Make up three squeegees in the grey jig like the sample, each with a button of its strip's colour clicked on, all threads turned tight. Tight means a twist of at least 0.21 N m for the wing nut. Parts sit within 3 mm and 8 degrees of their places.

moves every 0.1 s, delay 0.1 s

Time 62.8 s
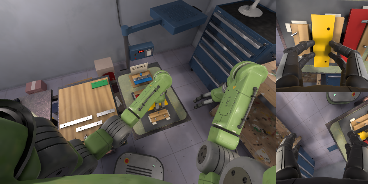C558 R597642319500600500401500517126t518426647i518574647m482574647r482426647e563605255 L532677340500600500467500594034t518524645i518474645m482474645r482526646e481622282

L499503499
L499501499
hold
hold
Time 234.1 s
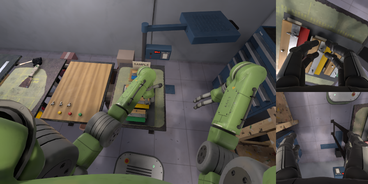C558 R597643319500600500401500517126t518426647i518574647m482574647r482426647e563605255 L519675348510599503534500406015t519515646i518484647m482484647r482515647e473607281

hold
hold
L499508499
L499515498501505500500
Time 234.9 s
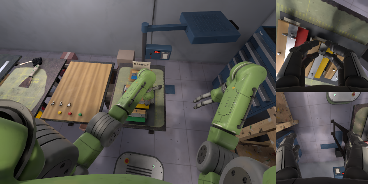C558 R597643319500600500401500517126t518426647i518574647m482574647r482426647e563605255 L520680347510599501513500401015t519515646i518484647m482484647r482516647e473609281

L495500491500562500500e502507505
L494499493500563500500m500501500e503507505
L493499494500563500500e503507505
L493499495500563500500
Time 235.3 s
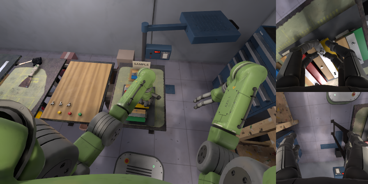C558 R597642319500600500401500517126t518426647i518574647m482574647r482426647e563605255 L518679344508599493431500428015t519515646i518484647m482484647r482516647e473611282

L492499497500562500500m500502499
L491499498500562500500r500498499
L491499500500562500500
L491499502500563500500
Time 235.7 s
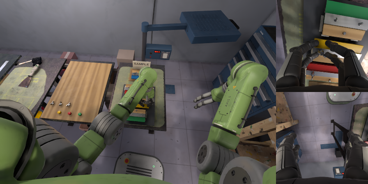C558 R597641319500600500401500517126t518426647i518574647m482574647r482426647e563605255 L515679342499599490400500508015t519515646i518484647m482484647r482517647e475613283

L492500504500563500500
L494500506500563500500
L496499506500562500500
L497499506501555500500r500498499
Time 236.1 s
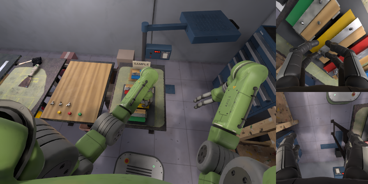C558 R597642319500600500401500517126t518426647i518574647m482574647r482426647e563605255 L512679344492599494445501583015t519515646i518484647m482484647r482516647e475617283

L499497501501513500500
L501495495500467500500
L503493492500443500500r500498500
L504493492500438500500r500500501
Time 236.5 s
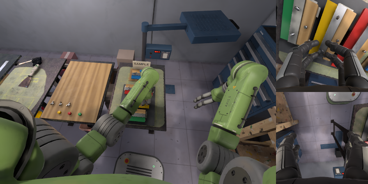C558 R597642319500600500401500517126t518426647i518574647m482574647r482426647e563605255 L511678345490599496464500593015t519515646i518484647m482485646r482515646e475618283

L505494493500437500500m500499501e499489502
L506494495500437500500m500499500r500501500e499491502
L507495497500437500500
L508496499500438500500
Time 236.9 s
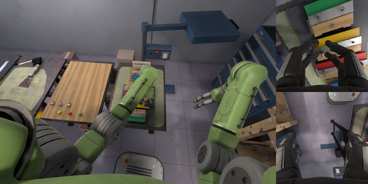C558 R597642319500600500401500517126t518426647i518574647m482574647r482426647e563605255 L514676343497599490405500530015t519515646i518484647m482484647r482515647e475613283

L507498501500437500500
L507498503500437499500
L506499504500438499500
L504499505500438500500
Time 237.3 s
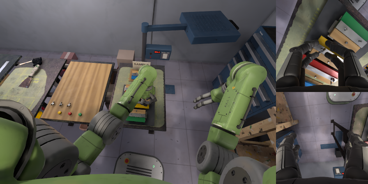C558 R597643319500600500401500517126t518426647i518574647m482574647r482426647e563606255 L518675343505599491417500444015t519515646i518484647m482484646r482515646e474610283

L503500506500437500500
L501500507500437500500
L500499508501438500500e498499496
L498499507501442500500
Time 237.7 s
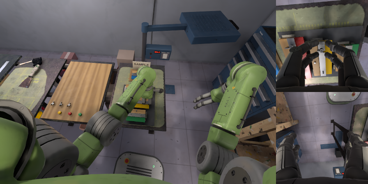C558 R597643319500600500401500517126t518426647i518574647m482574647r482426647e563606255 L519676346510599499492499400015t519515646i518484647m482484646r482515646e473607281

L498499504501462499500
hold
L499500499500498500500
hold
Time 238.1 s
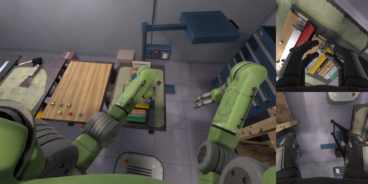C558 R597642319500600500401500517126t518426647i518574647m482574647r482426647e563605255 L519675349510599505546500411015t519515646i518484647m482484646r482515646e472607280

hold
L499508499
L500515499500504500500
L500512496500525500500
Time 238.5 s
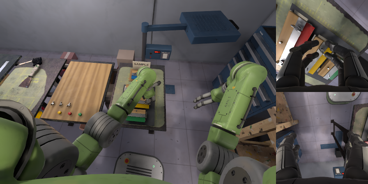C558 R597642319500600500401500517126t518426647i518574647m482574647r482426647e563605255 L519676349509599505545500411015t519515646i518484647m482484646r482515646e473607280

L501504493500548500500
L500500491500560500500
L498500490500562500500
L496499491500563500500
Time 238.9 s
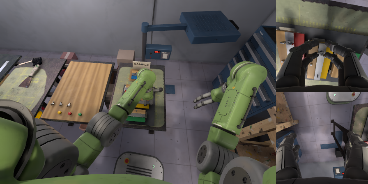C558 R597642319500600500401500517126t518426647i518574647m482574647r482426647e563605255 L520680346510599499491500400015t519515646i518484647m482484646r482516646e473609281

L494499493500563500500
L493499494500563500500m500501500
L492499495500562500500r500499500
L492500497499562500500
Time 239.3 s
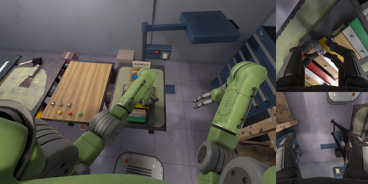C558 R597642319500600500401500517126t518426647i518574647m482574647r482426647e563605255 L518679343506600492417500445015t519515646i518484647m482484646r482516647e474611283

L491500498499563500500m500502500
Re500499501 L491499500500563500500e503511502
L492499502500562500500r500498500
L493500504500562500500
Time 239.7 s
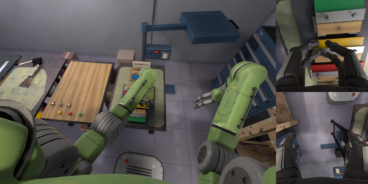C558 R597642319500600500401500517126t518426647i518574647m482574647r482426647e563605255 L514679343497599490405500531015t519515646i518484647m482484647r482516647e475614283

L494499505500563500500
L495499506500563500500
L497499506500555500500r500497499
L499498501500512500500
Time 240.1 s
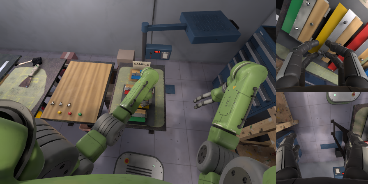C558 R597642319500600500401500517126t518426647i518574647m482574647r482426647e563605255 L511679345490599496465500594015t519515646i518484647m482484647r482517647e475618283

L501495495501467500500
L503493492501443500500r500497499
L504493492500438500500m500499500r500500499
L505494493500437500500r500501500
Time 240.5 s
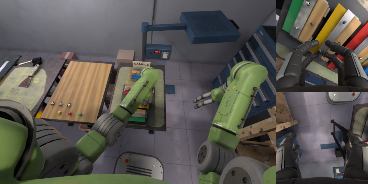C558 R597642319500600500401500517126t518426647i518574647m482574647r482426647e563605255 L512678344491599495445500583015t519515646i518484647m482485647r482514646e475616283

L506494495500437500500
L507495497500438499500
L508496499500437499500e498492500
L508497501500437500500r500501500e498495500
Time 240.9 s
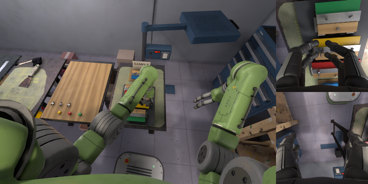C558 R597642319500600500401500517126t518426647i518574647m482574647r482426647e563605255 L515675342499599490400500509015t519515646i518484647m482484647r482515646e475611283

L507499503499437500500
L505500505500438500500
L504500505500438500500
L503499506501438500500
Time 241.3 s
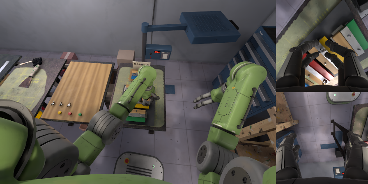C558 R597643319500600500401500517126t518426647i518574647m482574647r482426647e563605255 L518676344507599492431499427015t519515646i518484647m482484647r482515646e474609283

L501499507501437500500
L500499508500438499500
L498499507500442499500
L498499504500463500500
